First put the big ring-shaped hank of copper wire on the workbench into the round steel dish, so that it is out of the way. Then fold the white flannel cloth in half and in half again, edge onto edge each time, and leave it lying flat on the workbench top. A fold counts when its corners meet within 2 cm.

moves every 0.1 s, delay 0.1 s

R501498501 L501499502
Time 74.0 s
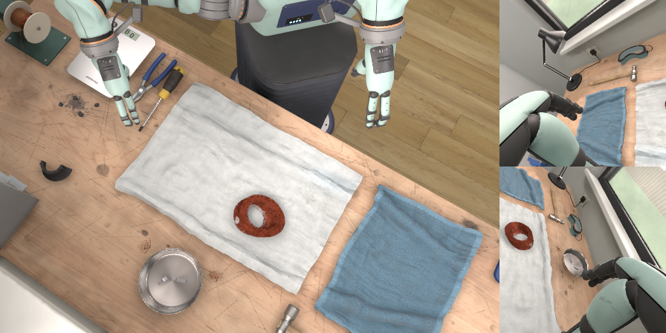C574 R438685338500600500523500403081t513490603i518589604m503590605e404684412 L548660326500600500477500597081t513510603i518411604m503410605e608634382

R501499501
R500501500500501500500
R499505498500502499500e499506497 L501498501
R499510495501503498500e498511494
R500515492501504497500e498514492
R501519489501505496500e499514490
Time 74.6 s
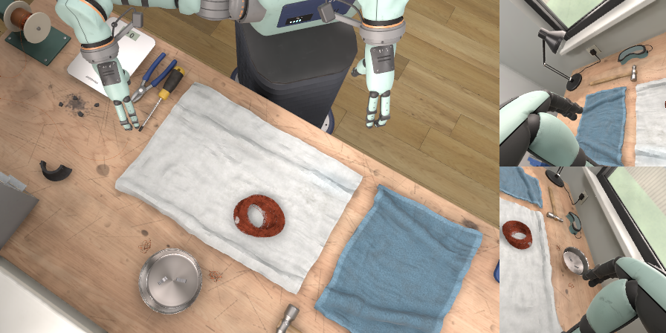C574 R438688336502600501520501402081t513490603i518589604m503590605e403687411 L548660326500600500477500597081t513510603i518411604m503410605e608634382

R503522486501505496500e499518487
R505526484502505496500e499522484
R509529481502505496500e500522481
R515530479502504496500e501522477
R520531478501503497500e503523473 Le500501499
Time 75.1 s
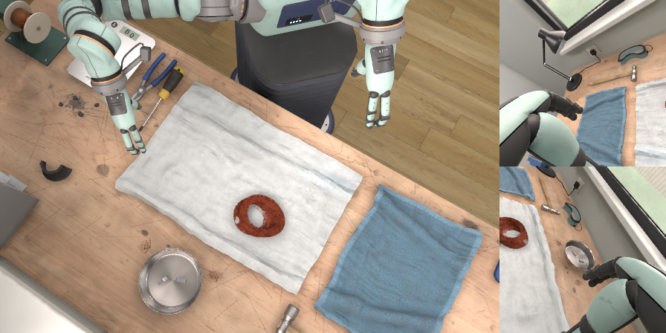C574 R440703327510599504511503401081t513490603i518589604m503590605e403697404 L548660326500600500477500597081t513510603i518411604m503410605e608634382

R526531476501502497500e506522470
R532529476e508521467
R537527477e510519465
R541525478e511516465
R544521479498498500500e514512463
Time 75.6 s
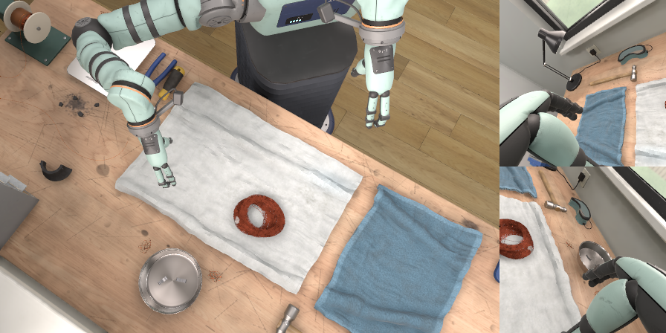C574 R456720314514599507508506400081t513490603i518589604m503590605e407708387 L548660326500600500477500597081t513510603i518411604m503410605e608634382

R546516482497497501500e515509464
R546513486496497502500e516505465
R544510489495496503500e517502467
R541507491494495503500e517500470
R538504493494495503500e516496473
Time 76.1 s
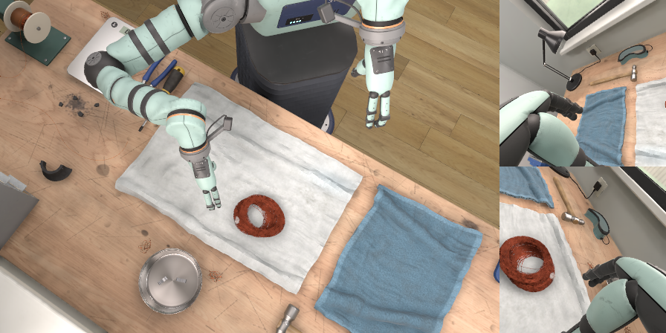C574 R480731304510599503513501401081t513490603i518589604m503590605e415710367 L548660326500600500477500597081t513510603i518411604m503410605e608634382

R533503495495496503500e515494476
R528502497495497502500e514494480
R523500498495497502500e511494484
R518499499496497502500e509494487
R513499500497498502500e507495491
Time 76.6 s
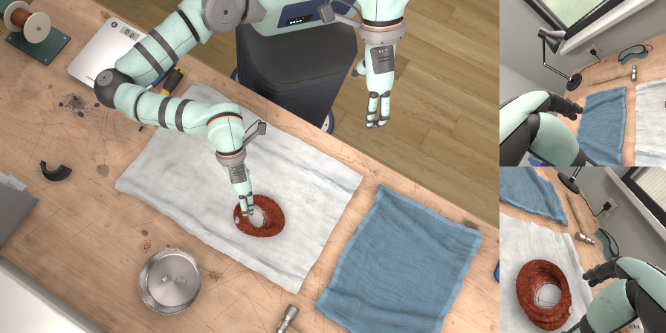C574 R497733301504600494520493402081t513490603i518589604m503590605e423706355 L548660326500600500477500597081t513510603i518411604m503410605e608634382

R509499501498498501500e505498494
Re503500497
R502498501499500500500
hold
hold
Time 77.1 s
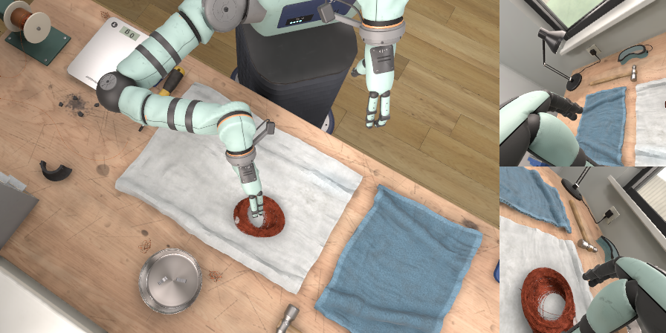C574 R501733300502599490523490403081t513490603i518589604m503590605e425704353 L548660326500600500477500597081t513510603i518411604m503410605e608634382

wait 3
R500497502
hold
R501497502
hold
hold
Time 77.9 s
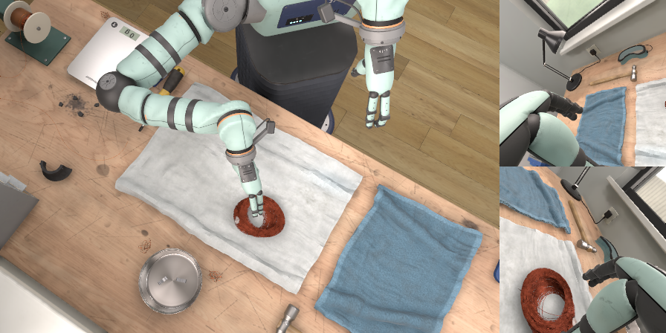C574 R501733301502599490523490403081t513490603i518589604m503590605e425704353 L548660326500600500477500597081t513510603i518411604m503410605e608634382

R501502501t500501501i500499501m500498500
R501506501t500507501i500493501m500493500
R501507501t500511501i500488501m500488500
R501506502t500515501i500490500m500488500
R501506501t500512500i500494499m500488500
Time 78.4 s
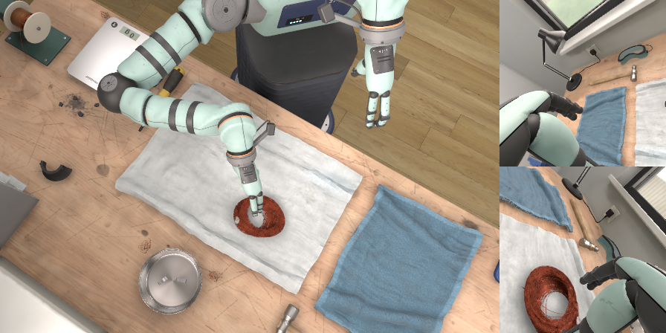C574 R501736301502599490523490403069t513498604i518578607m503581605e425706353 L548660326500600500477500597081t513510603i518411604m503410605e608634382

R501506501t500510500i500493499m500490500
R501506501t500505500i500497500m500495500
R501506501t500503500i500496500m500497500
R501507501i500499500m500499500
R501507501t500508500i500495500m500497500
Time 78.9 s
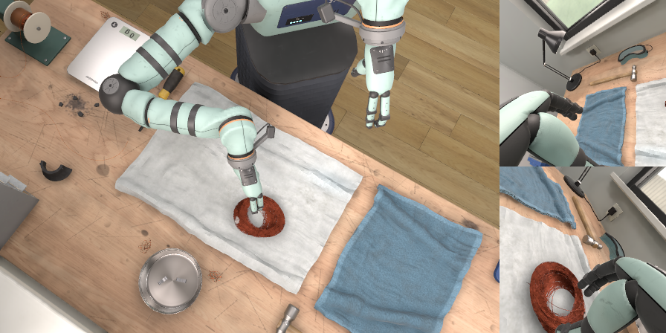C574 R501740301502599490523490403048t513510605i518571606m503570605e425708353 L548660326500600500477500597081t513510603i518411604m503410605e608634382

R501506502t500499500i500501500m500499500
R500506501t500506499i500496499m500497499
R500508501t500497500i500499500m500501500
R501510501i500499500m500501500
R501512501
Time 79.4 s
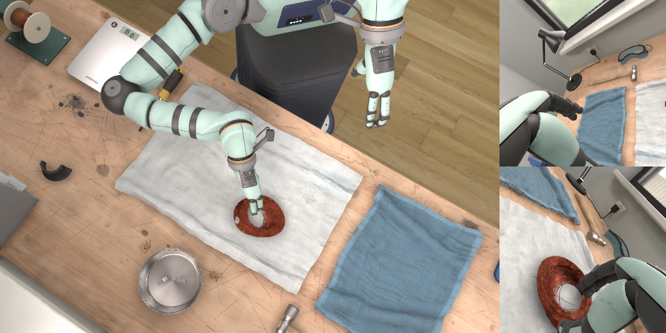C574 R501745301502599490523490403043t513513604i518568605m504568605e425711354 L548660326500600500477500597081t513510603i518411604m503410605e608634382

R501513501
R501514502
R501512502
R500507501
hold
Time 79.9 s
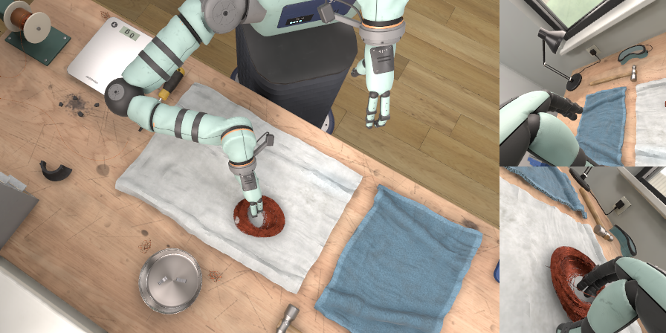C574 R501753301502599490523490403045t513510605i518568605m504569605e425716355 L548660326500600500477500597081t513510603i518411604m503410605e608634382

hold
Rt500503500i500497500m500497500
Rt500505500i500495500m500495500
Ri500495500m500495500
Rt500505500i500495500m500495500
Rt500504500i500495500m500495500
Rt500504500i500495500m500495500
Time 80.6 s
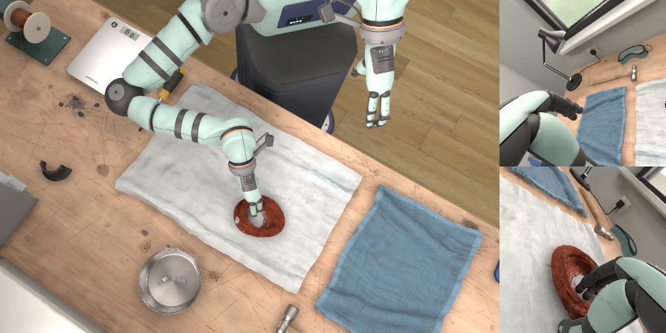C574 R501754301502599490523490403035t513515605i518563605m504563605e425716355 L548660326500600500477500597081t513510603i518411604m503410605e608634382

Rt500505500i500495500m500495500
Rt500505500i500494500m500495500
Rt500505500i500494500m500495500
Rt500505500i500494500m500495500
Rt500505500i500500499m500495500
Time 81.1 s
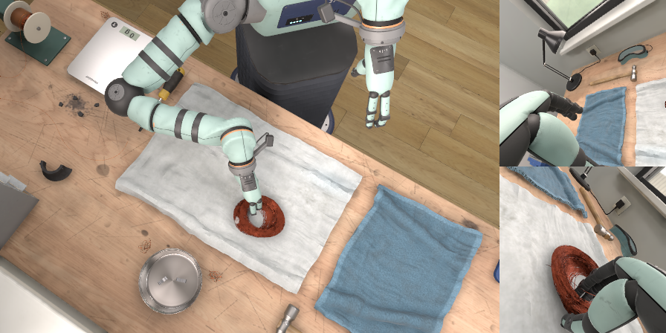C574 R501753300502599490523490403021t513522605i517555606m504556605e425716355 L548660326500600500477500597081t513510603i518411604m503410605e608634382

Rt500500499m500495500
Rm500497500
Rt501512496i500491498m500497498
Rt502523493i500485496m500494497
Rt503530488i499481493m500492495
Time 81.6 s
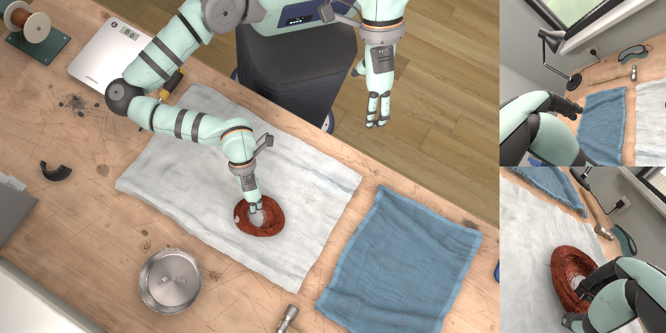C574 R501754301502599490523490403017t513523604i517553605m504552606e425716355 L548660326500600500477500597081t513510603i518411604m503410605e608634382

Ri499483494m500490496
Rt502526489m500490495
Rt502523491i501486495m501491496
Rt501518494i501489496m501492497
hold
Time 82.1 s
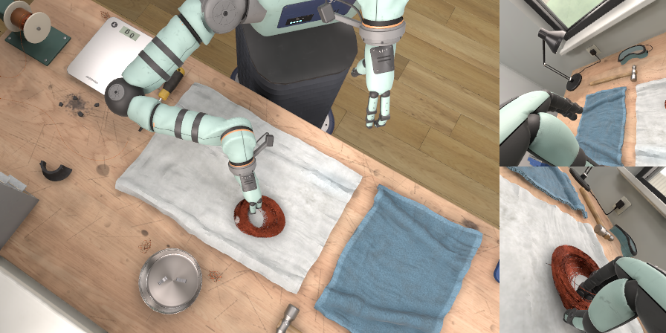C574 R501754301503599490523490403013t514526604i517551605m503552605e425716355 L548660326500600500477500597081t513510603i518411604m503410605e608634382

Rt500522492i499487495m500492496
R501497502
R501490502
R501480501499500500500m500491496
R501466501498501500500t501518493i500489496m500492496
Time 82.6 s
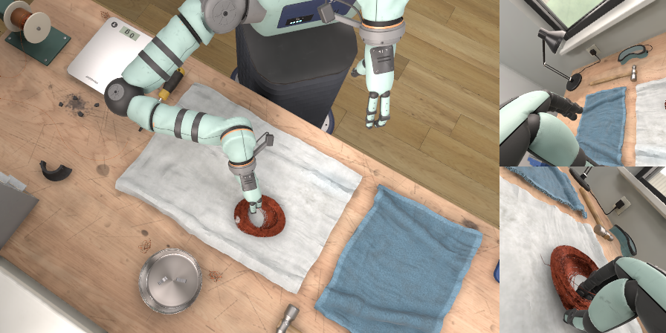C574 R501752301503599490523490403013t513526604i517551605m504552605e425716355 L548660326500600500477500597081t513510603i518411604m503410605e608634382

R500454501498501500500
R494450497497501500500t501520492i500487495m500490495
R486451491496502499500t502522491i500485494m501489495
R475462483496502499500t502525489i500484493m501488494
R466475476497502499500
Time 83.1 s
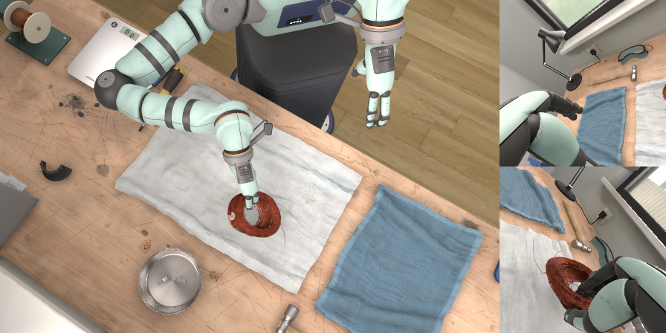C574 R498730298503599486520485403012t513527604i516551605m503553606e423702354 L548660326500600500477500597081t513510603i518411604m503410605e608634382

R461487472497502500500t502524490
R459495471496502500500i501483493
R459498471496502500500
R458499471496502500500
R458499471496502500500
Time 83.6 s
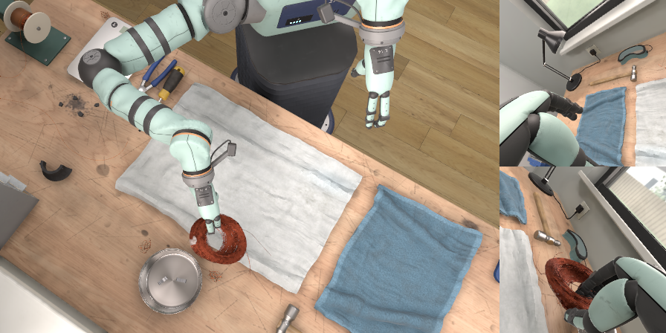C574 R477724282504598481517480403012t513527604i517550605m504553606e417697363 L548660326500600500477500597081t513510603i518411604m503410605e608634382

R459499471497502500500
R462499472497502500500
R465499475497501500500
R474499482497501500500
R483499489
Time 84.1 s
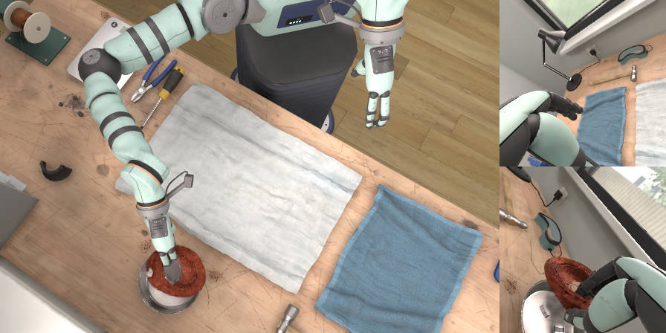C574 R455725265504597476514476404012t513527604i517550605m504553606e416699364 L548660326500600500477500597081t513510603i518411604m503410605e608634382

R492498495
hold
hold
hold
R501506501502500500500
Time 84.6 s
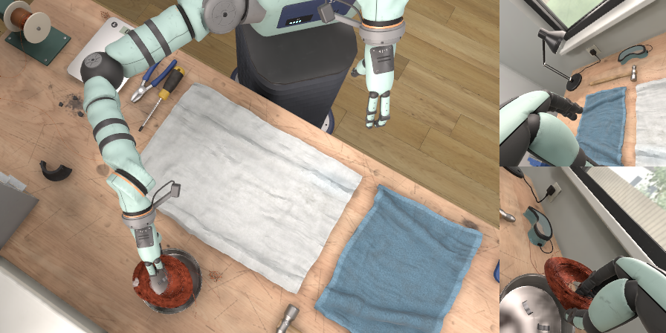C574 R450725261504597475514474404012t513527604i517550605m504553606e417700363 L548660326500600500477500597081t513510603i518411604m503410605e608634382

R502516500505500501500
R502522500507500501500
R501523500507501501500
R502520500505500501500
R501515501
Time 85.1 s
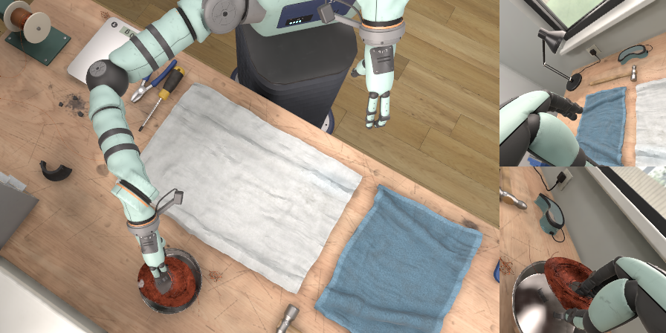C574 R450735261502599484513484402012t513527604i517550605m504553606e419704360 L548660326500600500477500597081t513510603i518411604m503410605e608634382

R501513502
R500513502
R501513501
R501513501t500518494i500487495m500491496
R501507502t500506499i500496499m500497499
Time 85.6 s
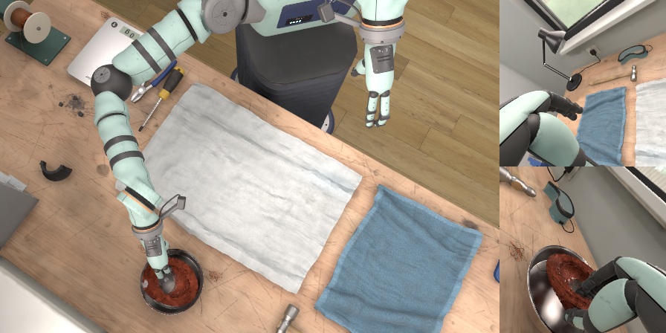C574 R450744261502599486514486402012t513527604i517550605m504553605e420708359 L548660326500600500477500597081t513510603i518411604m503410605e608634382

Rt500500499i500501500m500501500
Rt500500499i500502500m500502500
Rt500499499i500503500m500502500
Rt500499500i500502500m500503500
Rt500495500i500506500m500506500
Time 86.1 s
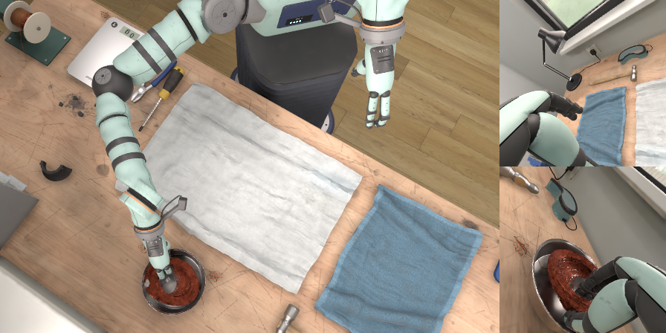C574 R450746261502599486514486402018t513524604i517553605m504555606e420710360 L548660326500600500477500597081t513510603i518411604m503410605e608634382

Rt500493500i500509500m500507499
R501498501i501507500m500504499
Rm500502500
Rt499496501
Rt499496501
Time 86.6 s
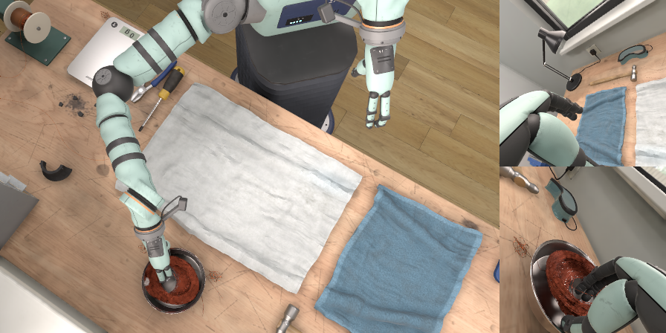C574 R450746261502599486514486402030t513519604i518561605m504561605e420710359 L548660326500600500477500597081t513510603i518411604m503410605e608634382

Rt499496501
hold
hold
hold
R500493502 L499499503500503500500t500495501i500505501m500506500
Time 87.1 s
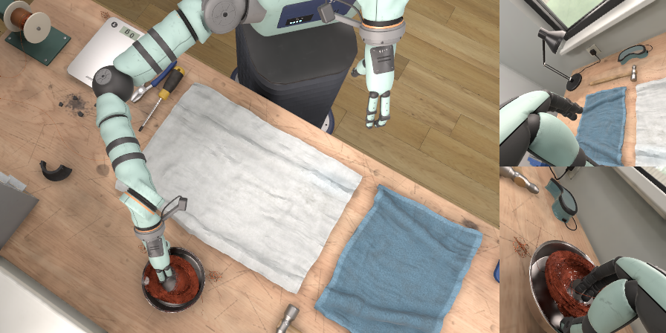C574 R450746261502599486514486402032t512517605i518561605m504562605e420710359 L548660326500600500477500597081t513510603i518411604m503410605e608634382

R500487502t500497500 L497498504500507500500t500489501i500511501m500511500
R501480501t500499500 L494498506499511500500t500489501i500512501m500512500
R502474501t500502500 L493499507499514500500t500488500i500511500m500512500
R501472502 L492500508500516500500t500497500i500501500m500501500
R501473502t500498500i500503501m500503500 L491501508500517500500t500487500i500507500m500504500
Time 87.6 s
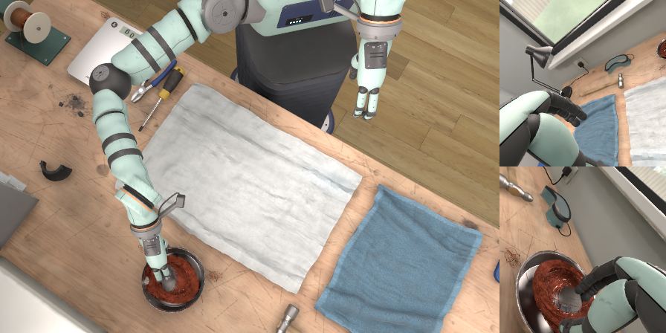C574 R451737261502599486514486402033t512516605i518561605m504562605e420706359 L545660328501600500496500600059t513497605i518425606m504425605e610636380

R502478503t500492500i500509501m500509500 L490504508500518500500t500497500i500503500m500504500
R503483504501498500500i500509500 L490508507500518501500t500497500
R505487505501495500500 L491513507500518501500t500495500i500503500
R506492506501493501500 L491517507500518500500t501485498i500509499m500504499
R506498507501492501500 L491521507500517500500t500499500i500501500m500502500
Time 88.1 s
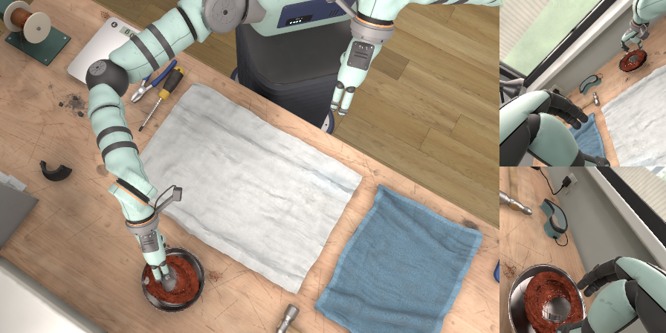C574 R452729263502599487519487403048t512509605i518570605m504570605e420702359 L539665331500600499530501595047t513489605i518430606m504429605e614643375

R506501507501492501500 L491523508500517500500t500506500m500500501
R507502508501492501500 L491524508500518500500i500495500m500499500
R508502508501492500500 L492524507500518500500m500499500
R507503508501492500500 L492525507500517500500
R507503508501492501500 L492525507500517500500
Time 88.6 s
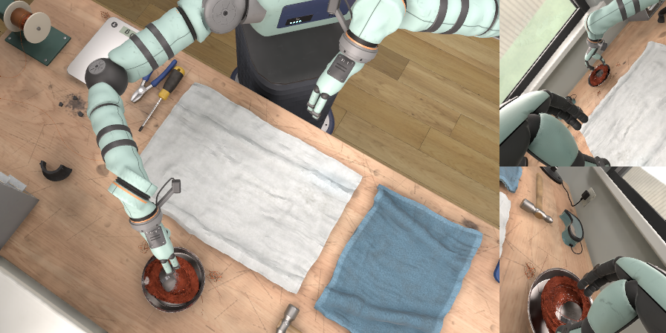C574 R455730266503599489534489406049t512509605i518571605m504570605e419702360 L534679334501600498560501580050t513492605i518429605m504430605e618655367

R507502508501492501500 L491524507500518500500
R508502508501492501500 L491525507500518501500e498533486
R508503508501492500500 L491525507500517501500e497534487
R507503508501492500500 L492524507500517500500e497533489
R507503508501492501500 L492525507500518500500
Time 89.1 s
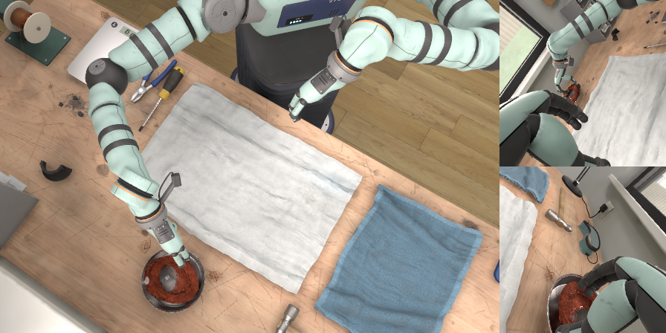C574 R459733270503600492548491413049t512509605i518571605m504570605e419703360 L528694337500600498583501555050t513492605i518429605m504429605e618671360

R507502508501492501500 L491525507499518500500
R507502508501492501500 L491524507499517500500
R507503508502492501500 L492524507500517500500
R508503508502491500500 L492525507500518500500
R508503508501491500500 L491525507500518500500
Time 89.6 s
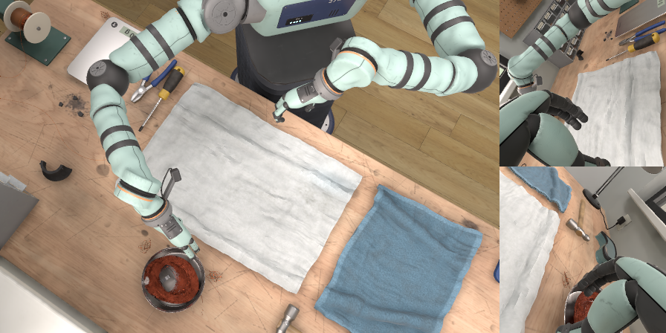C574 R463735274502600495561495421049t512509605i518571605m504570605e419705360 L523708341499600498597501524050t513492605i518429605m504429605e615688356

R507503508501492501500 L491524507500517500500
R507502508501492501500 L491524507499517500500
R507502508501492501500 L492525508499517500500
R507502508501492501500 L492525508500518500500
R508502508501492500500 L491524507500518500500
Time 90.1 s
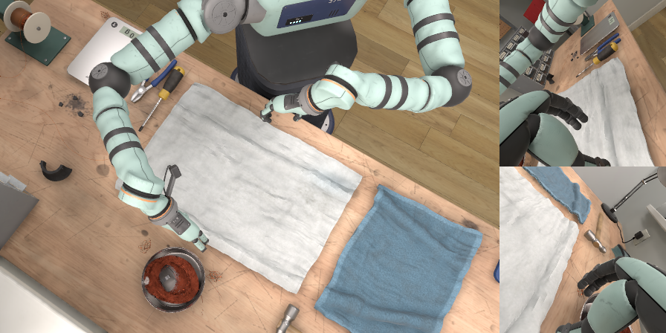C574 R466738278501600497573497432049t512509605i518571605m504570605e419707360 L518723344498600497599501490050t513492605i518429605m504429605e609702355

R508503508501492500500 L491524507499517500500e483523502
R507503508501492501500 L491524507499517500500e482522503
R507502508501492501500 L492523507500517500500e483519503
R506502507501494501500 L493519506500514500500
R505501505501495501500 L495515505499511500500
